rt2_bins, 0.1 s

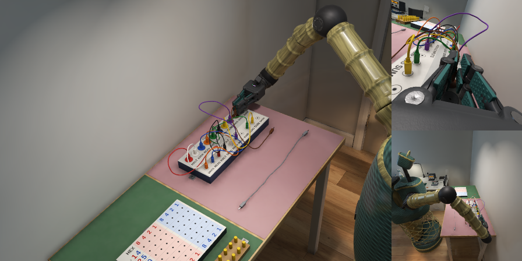R 759 -449 88, 29 95 -10, 96 -29 3, 10. Base. Camera 189 974 1270, 37 -67 -65, -90 -42 -9

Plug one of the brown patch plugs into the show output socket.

0 128 128 127 129 128 126 255 128 128 128
